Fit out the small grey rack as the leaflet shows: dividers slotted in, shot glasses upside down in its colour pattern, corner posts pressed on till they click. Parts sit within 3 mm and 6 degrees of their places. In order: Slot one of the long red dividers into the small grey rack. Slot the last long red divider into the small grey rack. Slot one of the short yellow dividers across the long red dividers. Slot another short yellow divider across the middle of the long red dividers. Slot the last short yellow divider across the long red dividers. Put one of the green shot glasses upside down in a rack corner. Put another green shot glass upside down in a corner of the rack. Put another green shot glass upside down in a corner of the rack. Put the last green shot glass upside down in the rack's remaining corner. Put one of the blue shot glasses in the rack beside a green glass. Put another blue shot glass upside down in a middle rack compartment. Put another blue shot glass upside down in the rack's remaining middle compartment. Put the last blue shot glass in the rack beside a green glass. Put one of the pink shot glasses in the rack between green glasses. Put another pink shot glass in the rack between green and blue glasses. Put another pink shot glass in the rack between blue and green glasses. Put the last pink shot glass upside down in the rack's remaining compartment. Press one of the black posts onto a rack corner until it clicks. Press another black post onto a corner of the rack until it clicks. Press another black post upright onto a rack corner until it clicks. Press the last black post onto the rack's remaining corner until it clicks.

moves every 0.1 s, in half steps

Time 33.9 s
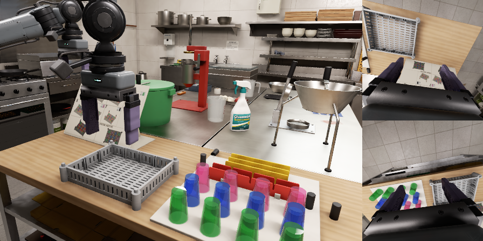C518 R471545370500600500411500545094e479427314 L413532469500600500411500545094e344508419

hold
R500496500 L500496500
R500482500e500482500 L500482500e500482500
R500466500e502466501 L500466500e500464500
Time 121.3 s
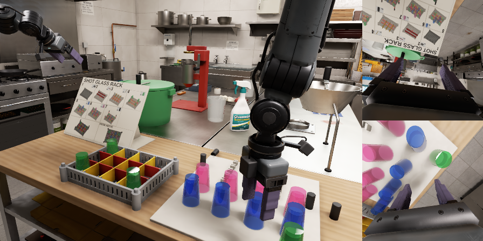C518 R551584368500600501532501405061e556440354 L384521528528564571407500537094e292479442

R581500453
R570500460497502501500
R550500471
R534500481500500500500
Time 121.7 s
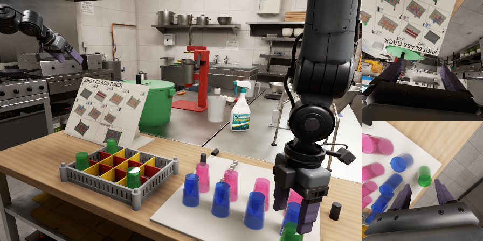C518 R565584360500600500531500405061e556439353 L384521528528564571407500537094e292479442

R517500489
hold
R500500500
hold
hold
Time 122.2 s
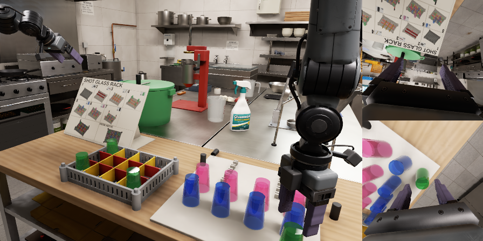C518 R566584359500600501531500405061e556439353 L384521528528564571407500537094e292479442

R497514501
R494530501
R496540502498498499500
R499540502
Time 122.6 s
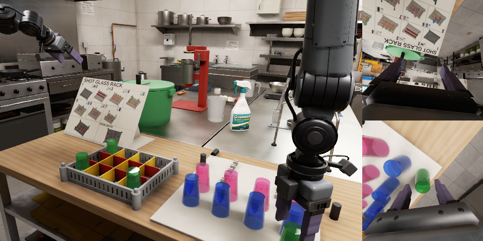C518 R566590360500600500532500405061e557444356 L384521528528564571407500537094e292479442

R500534500500500500500
R498524499
R500512500
hold
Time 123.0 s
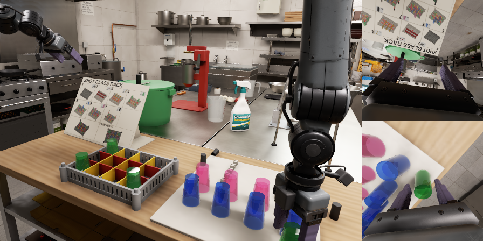C518 R565595360500600500532500405061e557450360 L384521528528564571407500537094e292479442

hold
R500500500500500500467
hold
hold
hold
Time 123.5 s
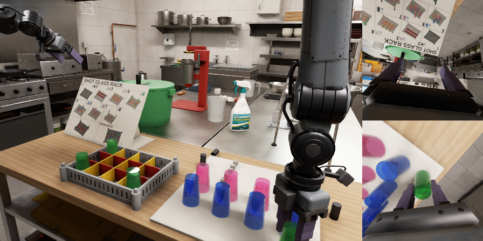C518 R565595360500600500532500405042e557450360 L384521528528564571407500537094e292479442

hold
hold
R500496500
R500476500
R500450500
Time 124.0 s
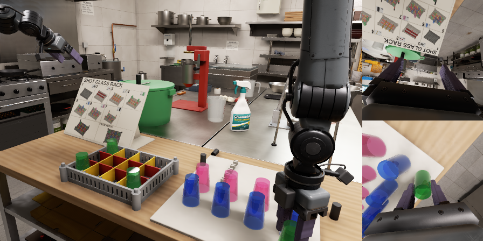C518 R565593360500600500532500405042e557447359 L384521528528564571407500537094e292479442

R498424503
R490410512
R468420534
R447444556
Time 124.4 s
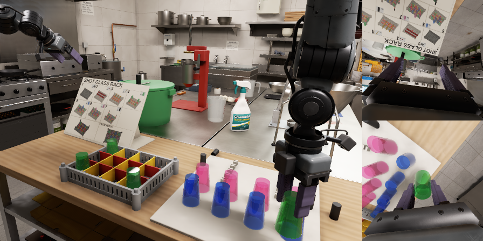C518 R562575363501600500532500405042e554432348 L385521528528564571407500537094e292479442

R434472571
R431490576
R428500577
R427502579
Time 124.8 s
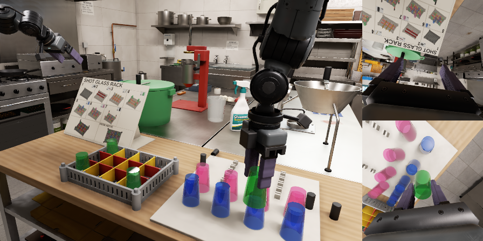C518 R547572379500600500532500405042e554433349 L384521528528564571407500537094e292479442

R429500578
R429500578
R428500580
R427500579
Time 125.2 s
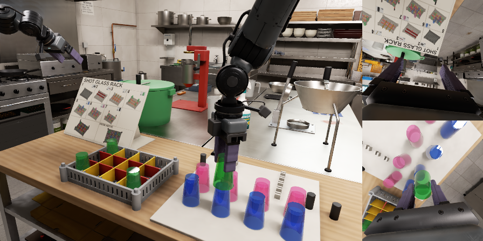C518 R532572397500600500532500405042e557442358 L384521528528564571407500537094e292479442

R428500577
R428500577
R428500577e504554584
R429500578
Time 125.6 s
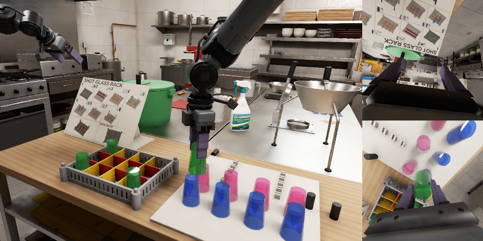C518 R516572414500600500532500405042e559454373 L384521528528564571407500537094e292479442

R429498578
R428500577
R428500577
R429500578
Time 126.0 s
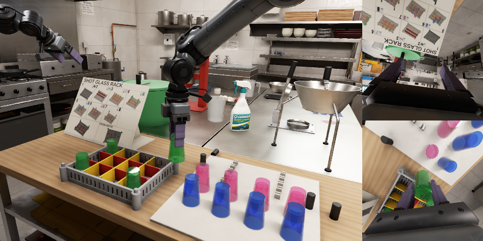C518 R500572431500600500532500405042e556466395 L384521528528564571407500537094e292479442

R433500573
R441498564
R455498547e470518564
R471500529
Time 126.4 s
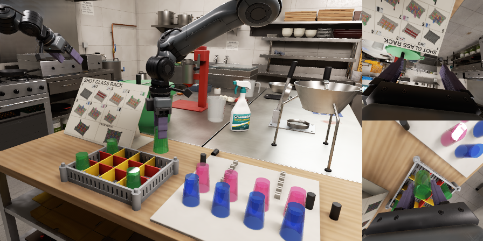C518 R488572445500600500532500405042e548473412 L384521528528564571407500537094e292479442

R488500514
R497500505
hold
hold
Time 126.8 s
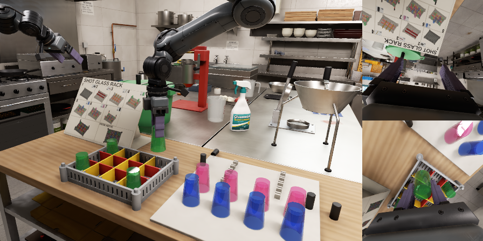C518 R486572447500600500532500405042e546474415 L384521528528564571407500537094e292479442

hold
R501520498
R501544498501500498500
R501566498
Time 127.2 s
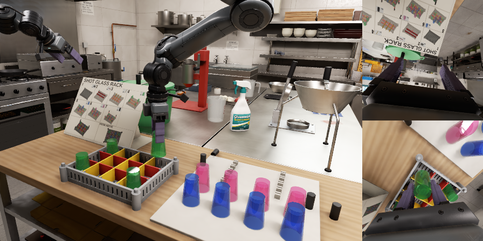C518 R486579447501600500532500405042e545476414 L384521528528564571407500537094e292479442

R500576500
R500572500
R500558500
R500540500
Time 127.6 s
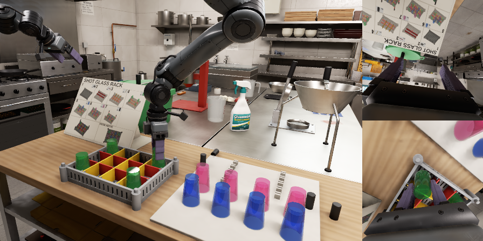C518 R486593447501600500532500405042e541482414 L384521528528564571407500537094e292479442

R502526501502500501516
R500512500
R500502500500500500500
hold
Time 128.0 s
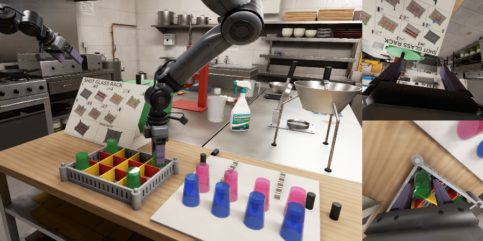C518 R486596447501600501532500405058e540484413 L384521528528564571407500537094e292479442

R500500500
hold
R501496498
R501476498
R507454493e519474496
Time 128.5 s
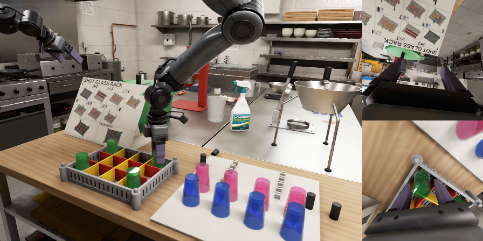C518 R486593446500600501532500405058e541483413 L384521528528564571407500537094e292479442

R525446469500500500503
R544452440
R557472420
R562490414
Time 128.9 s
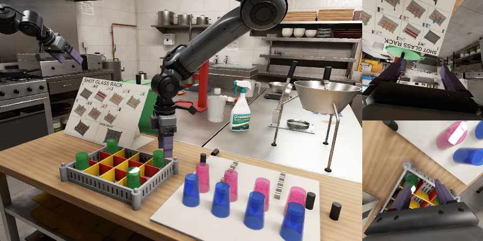C518 R495584435501600501532501405061e550474402 L384521528529564571407500537094e292479442

R564500410
R565500411
R562500416
R554500425
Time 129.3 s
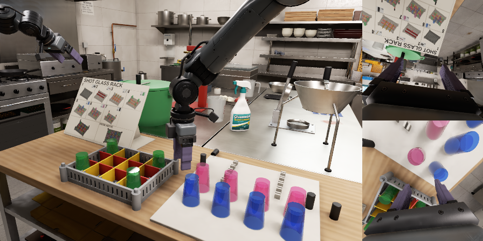C518 R508584416501600501532500405061e557464382 L384521528529564571407500537094e292479442

R541500445
R528500465
R514500483
hold
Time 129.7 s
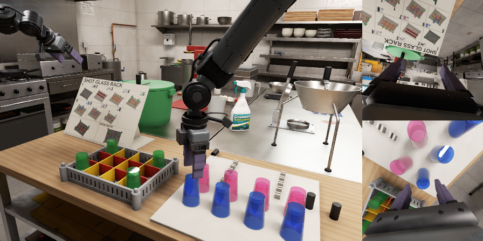C518 R515584407500600501532500405061e558459374 L384521528528564571407500537094e292479442

hold
hold
hold
R497516501497502501500
R496530499
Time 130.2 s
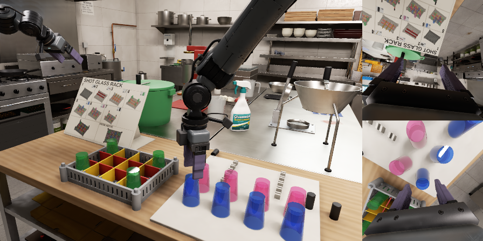C518 R515585407500600500531500405061e558460375 L384521528528564571407500537094e292479442

R494540498e495524523
R497542498
R499534502
R500524500
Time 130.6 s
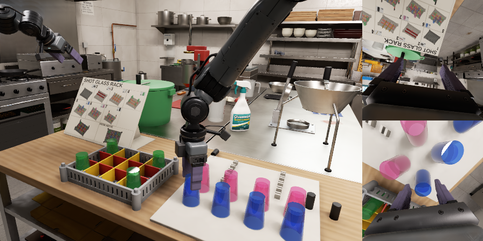C518 R514593407500600499531499405061e556465379 L384521528528564571407500537094e292479442

R501512498
hold
hold
R500500500500500500467
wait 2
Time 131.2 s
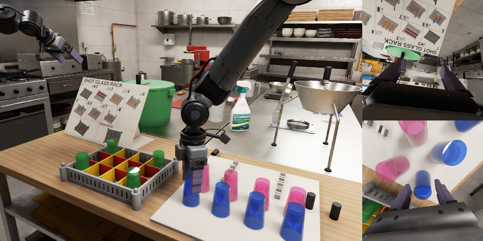C518 R514595407500600499531499405061e556466380 L384521528528564571407500537094e292479442

hold
hold
hold
R500496500
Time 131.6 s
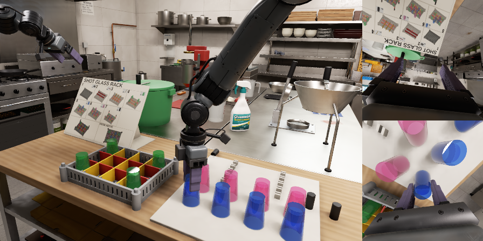C518 R514595407500600499531499405042e556466380 L384521528528564571407500537094e292479442

R500478500
R499454502
R496428502
R488414504
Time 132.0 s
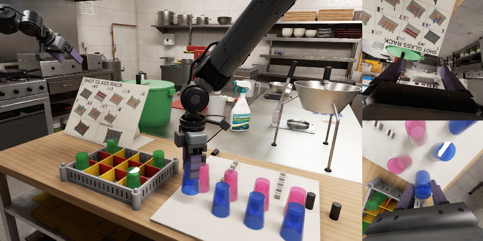C518 R513583408500600500531500405042e558460376 L384521528528564571407500537094e292479442

R462420514
R434440521
R414466529e494536561
R406488529e484556586
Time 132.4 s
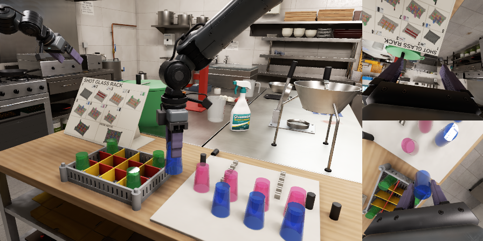C518 R498572413500600500531500405042e558461380 L384521528528564571407500537094e292479442

R403498532
R404500530
R403500532
R403500532
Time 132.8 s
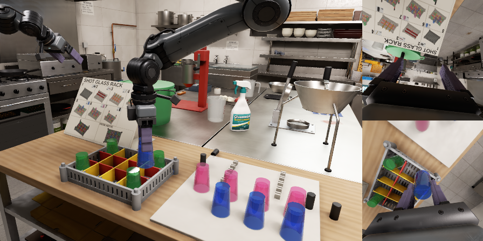C518 R477572419500600499531499405042e549476401 L384521528528564571407500537094e292479442

R403500532
R403500532e415546607
R401500531500500500500e406522625
R405498531e399500628
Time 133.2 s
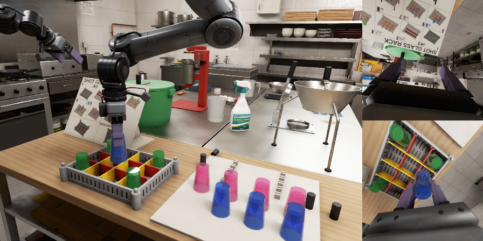C518 R455572426500600500531500405042e531486425 L384521528528564571407500537094e292479442

R413498527e400488612
R422500523e409482591
R443500518e431478565
R463498512e454478544
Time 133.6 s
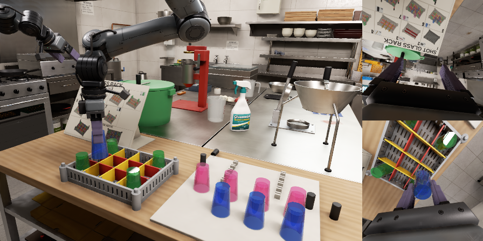C518 R441572431500600499531499405042e511483446 L384521528528564571407500537094e292479442

R484498506e479486522
Re494496506
R500500500
hold
hold
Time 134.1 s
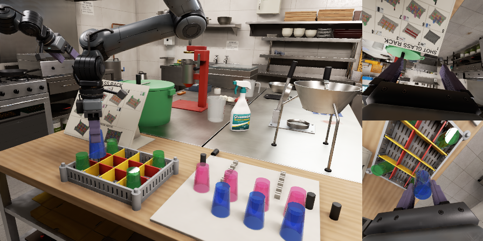C518 R439572432500600499531499405042e508481449 L384521528528564571407500537094e292479442

hold
R499520497
R499544494
R499566494
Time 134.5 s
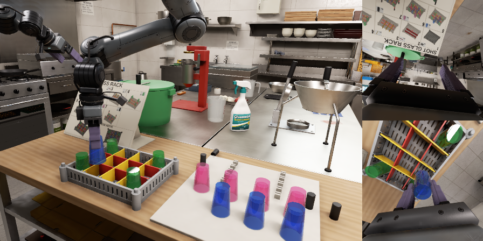C518 R439579431500600499531499405042e508484447 L384521528528564571407500537094e292479442

R501576498
R501572498e494522484
R500558500
R499540502
